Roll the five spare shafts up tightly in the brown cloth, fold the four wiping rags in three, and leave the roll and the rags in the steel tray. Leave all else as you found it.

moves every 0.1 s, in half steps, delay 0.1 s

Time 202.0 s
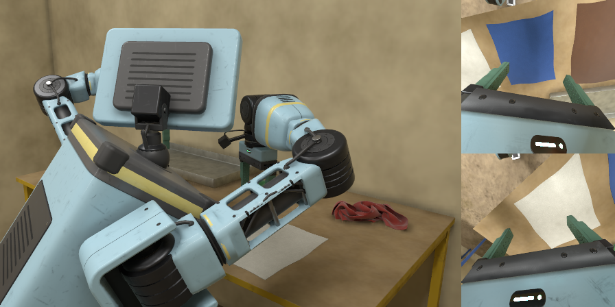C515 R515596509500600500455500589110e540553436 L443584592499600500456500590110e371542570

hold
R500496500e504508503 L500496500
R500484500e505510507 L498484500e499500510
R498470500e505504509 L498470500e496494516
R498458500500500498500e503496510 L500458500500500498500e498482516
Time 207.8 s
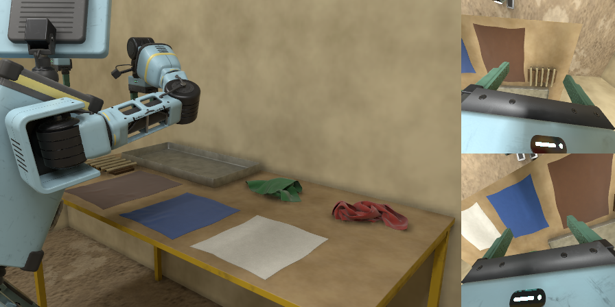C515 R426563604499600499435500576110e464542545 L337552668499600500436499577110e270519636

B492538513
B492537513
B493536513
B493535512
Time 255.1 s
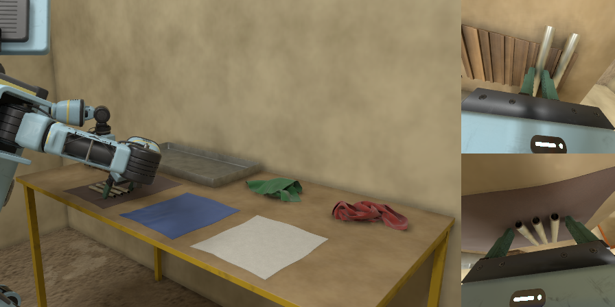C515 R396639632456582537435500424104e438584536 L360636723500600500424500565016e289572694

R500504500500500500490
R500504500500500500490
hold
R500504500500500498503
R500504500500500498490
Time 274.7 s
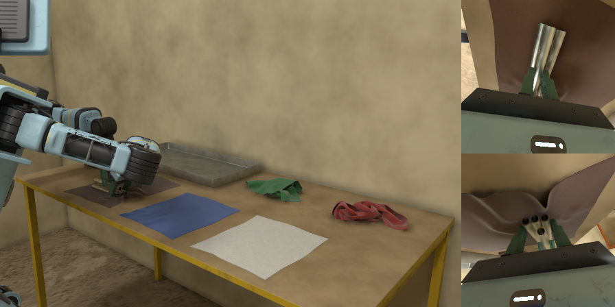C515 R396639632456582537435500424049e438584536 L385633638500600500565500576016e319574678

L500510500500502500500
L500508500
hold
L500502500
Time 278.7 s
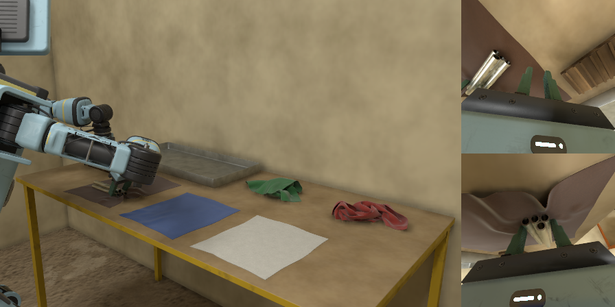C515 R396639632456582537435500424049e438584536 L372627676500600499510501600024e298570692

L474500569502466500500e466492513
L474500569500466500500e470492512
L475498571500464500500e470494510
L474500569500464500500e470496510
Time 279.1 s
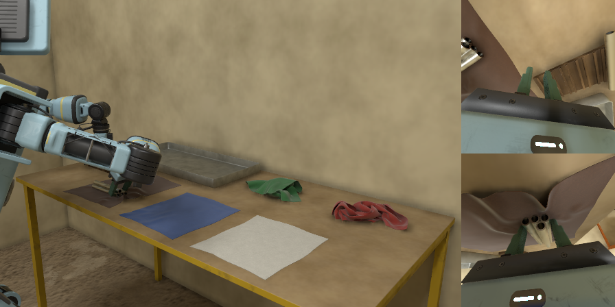C515 R396639632456582537435500424049e438584536 L367627691500600500483500599024e291569695

L474498569500464500500
L473500571500464500503
L473498571500464500500
L474500569500466500500
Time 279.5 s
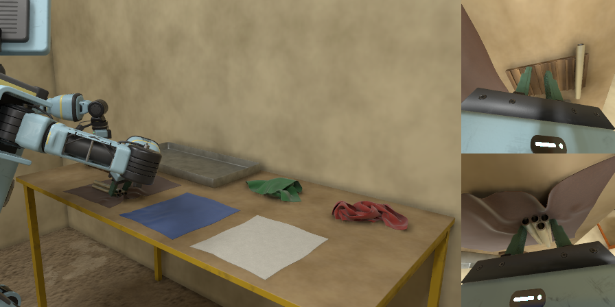C515 R396639632456582537435500424049e438584536 L361627706500600500457500590027e285568696

L474498569502466500500
L474500569502464500500
L476502565500466500500
L479508558500470500500
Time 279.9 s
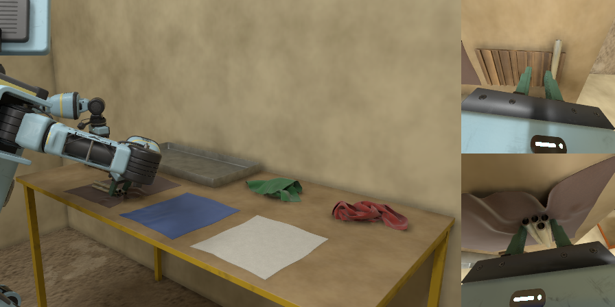C515 R396639632456582537435500424049e438584536 L356627720500600500435500576027e283568697

L483516544500478500500
L487524531502486500500
L494530515502492500500
L499532504e508506499
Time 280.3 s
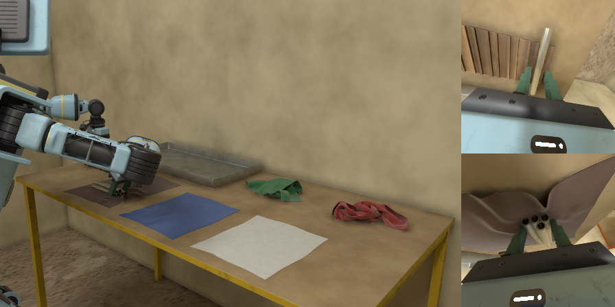C515 R396639632456582537435500424049e438584536 L353630729500600500425500566027e283570697

L500526500
L500518500
L500512500
L500506500
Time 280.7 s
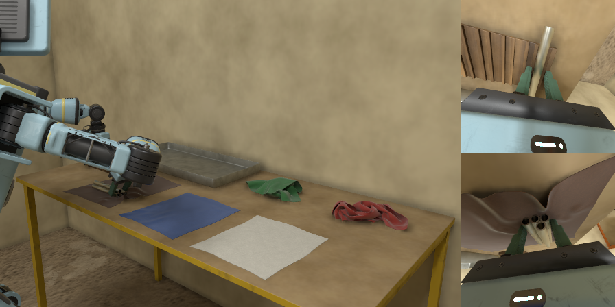C515 R396639632456582537435500424049e438584536 L353636729500600500424500565027e283571696

L500502500
hold
hold
L500500500500500500494
hold
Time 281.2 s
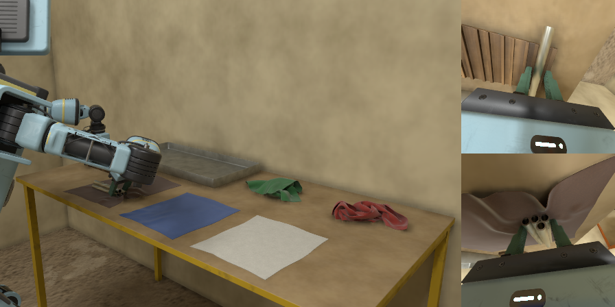C515 R396639632456582537435500424049e438584536 L353636729500600500424500565027e283572696

hold
hold
L500500500500500500488
hold
hold
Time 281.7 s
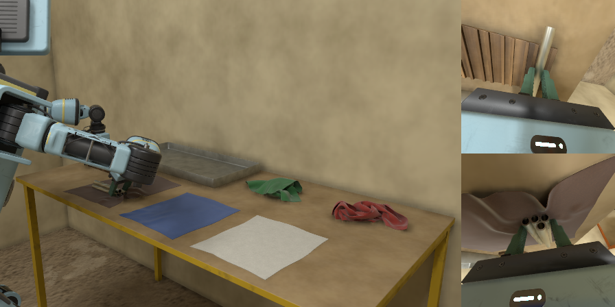C515 R396639632456582537435500424049e438584536 L353636729500600500424500565016e283572696

hold
L500500500500500500492
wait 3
L500494500
L500486500
L500472498
L501462494500502500500
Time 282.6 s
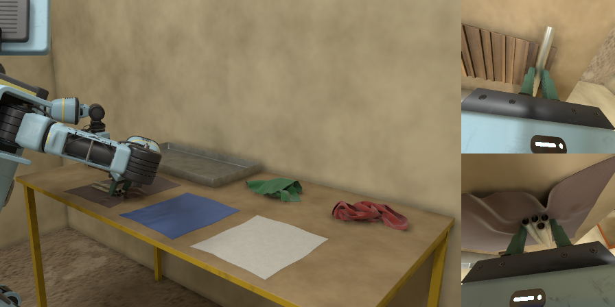C515 R396639632456582537435500424049e438584536 L353634729500600500424500565016e283571696

L504458486500506500500
L509462477500510500500
L515472464500518502500
L519482452498524500500
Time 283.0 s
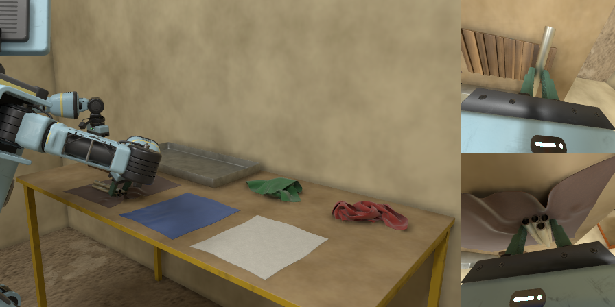C515 R396639632456582537435500424049e438584536 L354626725500600501428500569016e282568697

L525490441498530500500
L526496433500534500500
L528498431500536500500e514496498
L528500431500536500500e517496496
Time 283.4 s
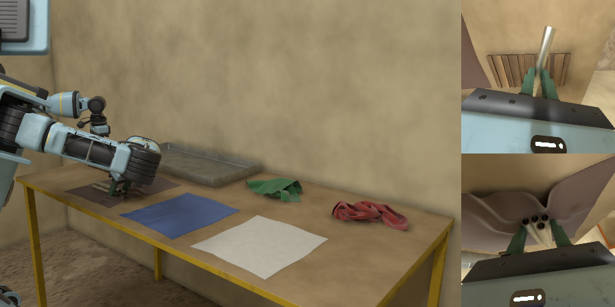C515 R396639632456582537435500424049e438584536 L359624712500600500446500584016e283568697

L528498431500536500500e521498495
L528500431498536500500e523502493
L528498431498534500500e525502494
L528498431500534500500e527502492
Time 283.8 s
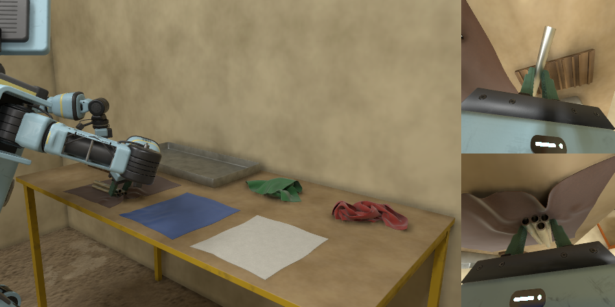C515 R396639632456582537435500424049e438584536 L366624696500600500473500596016e289568695

L528498431500536500500e532502490
L528498433500536500500e532500489
L528500431500536500500e534500487
L528500431500534500500
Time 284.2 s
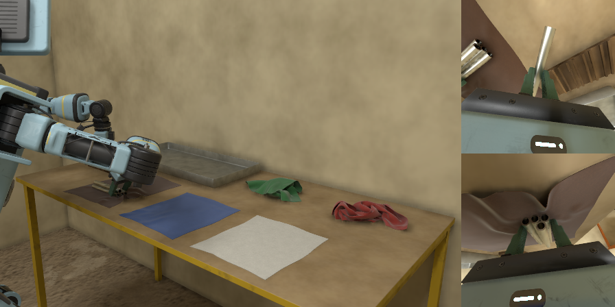C515 R396639632456582537435500424049e438584536 L371624683500600500497500600016e294568694

L526500433498534500500
L528498433498536500500
L528498431500536500500
L528498431500534500500
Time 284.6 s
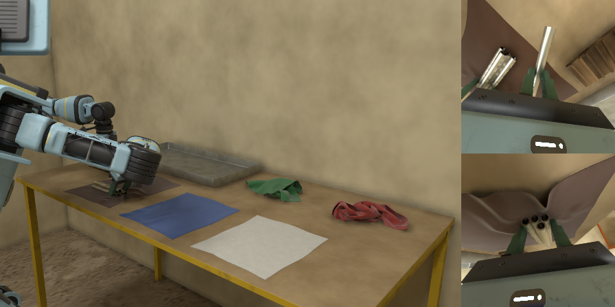C515 R396639632456582537435500424049e438584536 L377624668500600500523500597016e302568690

L528498431500534500500
L528498433500534498500e544494474
L526500433500536498500
L526500435500534500500
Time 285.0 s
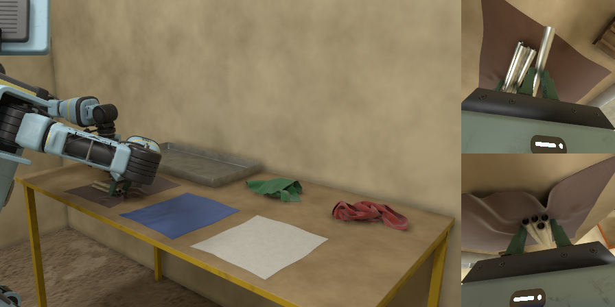C515 R396639632456582537435500424049e438584536 L383624654500600500548500588016e311568685

L522504445500528500500
L519510456500522500500
L512518473500514500500
L506524485
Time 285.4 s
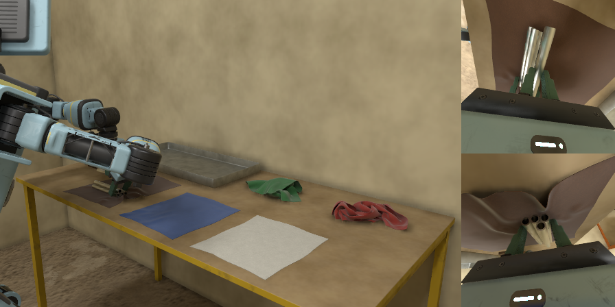C515 R396639632456582537435500424049e438584536 L387626643500600500564500577016e319569679

L503526494498502500500
L503522496
L502516498
L500510500
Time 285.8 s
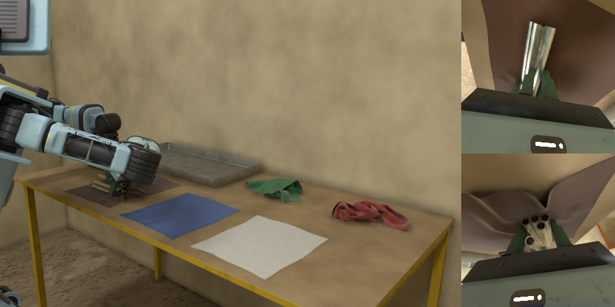C515 R396639632456582537435500424049e438584536 L388631641500600499565501576016e320572677

L500504502
hold
hold
L500502500
L500504500
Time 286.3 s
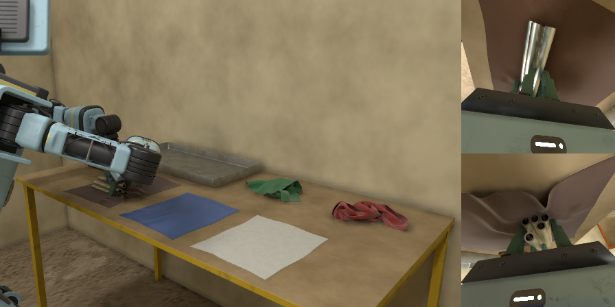C515 R396639632456582537435500424049e438584536 L388632642500600499565501576016e320573677

L500504500
L500502500
L500502498
hold
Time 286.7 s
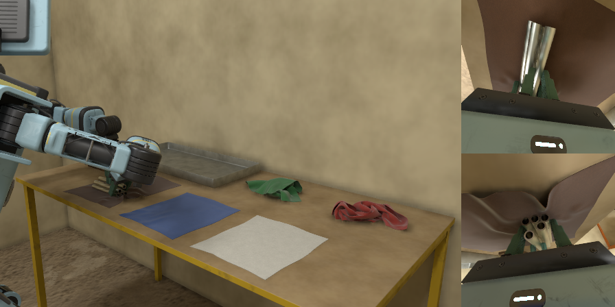C515 R396639632456582537435500424049e438584536 L388633642500600499565501576016e320573677

L500500500
hold
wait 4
L500498500502500500504
hold
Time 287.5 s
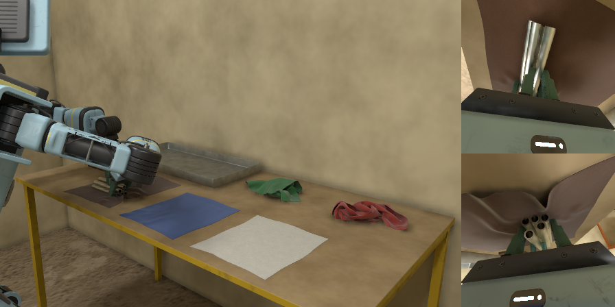C515 R396639632456582537435500424049e438584536 L388633642500600500565500576016e320574677

L500500500500500500510
hold
hold
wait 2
L500500500500500500491
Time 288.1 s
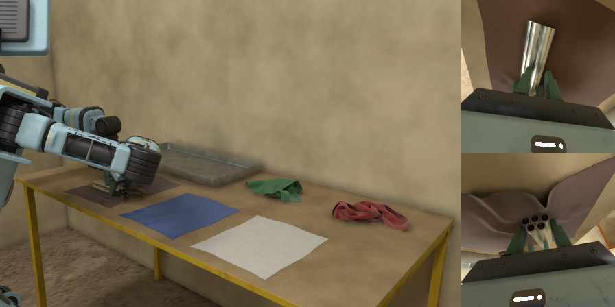C515 R396639632456582537435500424049e438584536 L388633642500600500565500576026e320573677

hold
hold
L500500500500500500503
L498496500
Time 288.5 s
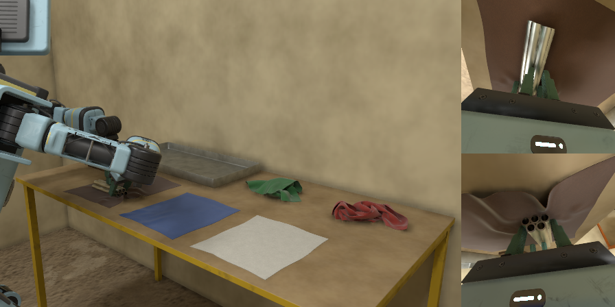C515 R396639632456582537435500424049e438584536 L388633642500600500565500576017e320573677

L498488502
L495474503
L493466505e495476509
L495470505
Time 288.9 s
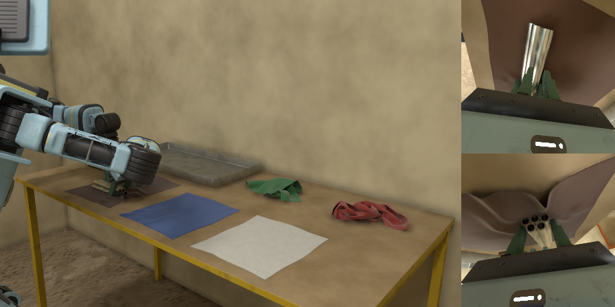C515 R396639632456582537435500424049e438584536 L388629642500600500565500576020e320572678

L495478505
L497488504
hold
hold
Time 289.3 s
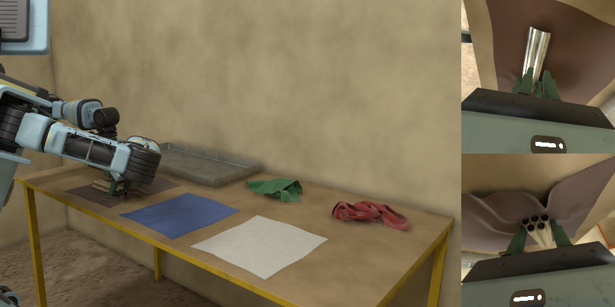C515 R396639632456582537435500424049e438584536 L387625643500600500565500576020e319569679

hold
hold
hold
R500500500500500500503
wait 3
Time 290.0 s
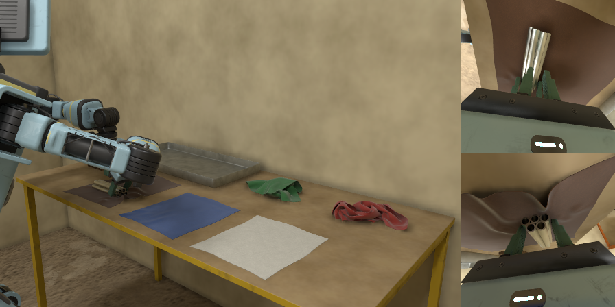C515 R396639632456582537435500424052e438584536 L387625643500600500565500576020e319569679

R500500500500500500503
hold
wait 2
R502498498 L498500500
R505492497
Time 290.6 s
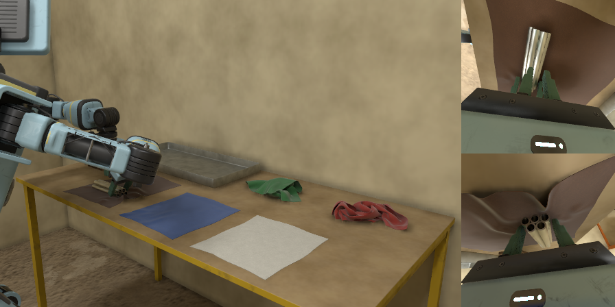C515 R396639632456582537435500424055e438584536 L387625643500600500565500576020e319569679

R507484493 L496498501
R512480490500500500503 L493498503
R514476488 L492498503
R512472486498500498500 L490500501
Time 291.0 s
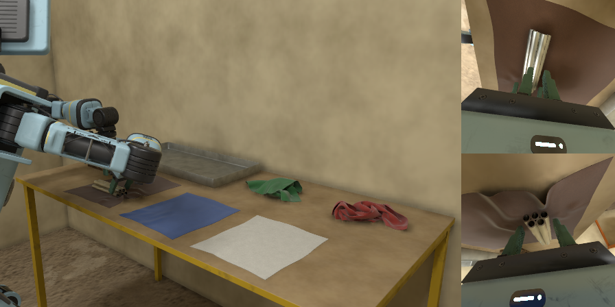C515 R398635630456582537435500424058e439582534 L386625643500600500565500576020e318569680

R509474483495500493500 L482500499
R501480480491500491494 L474502498500500500503
R492490475486500486500 L464504495
R486496470483500481487 L455506491
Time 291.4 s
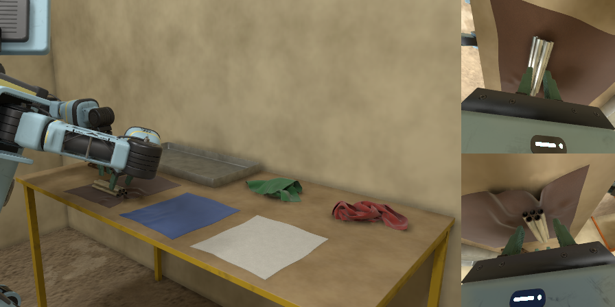C515 R399630626461586534435500424053e440579532 L381625643500600500565500576023e315569682

R481500467479500477500 L449508491
R479502467477500474494e503480535 L447508490500500500504
R477502466477500474500e502480539 L447508490
R479500467477500474495e500484542 L447508490
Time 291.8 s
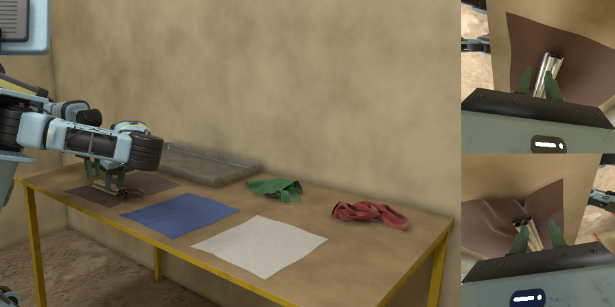C515 R395630619477595520435500424039e441575537 L370627641500600500565500576027e309571686

R479500467479500477500e498488544 L447508490
R480502469481500477496 L451510489500500502503e471502516
R484506473483500481500 L459514490
R489510480486500486500 L471516494
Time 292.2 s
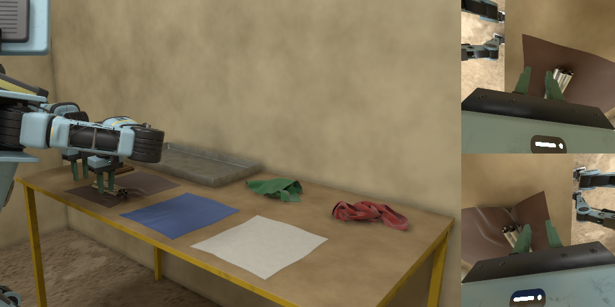C515 R390631612494600506434501425030e440572546 L359629639500600500565500576030e302572690

R494520487491500491500 L482524497
R497524495 L492526499
R498524498 L498526498
R500520500 L500522500
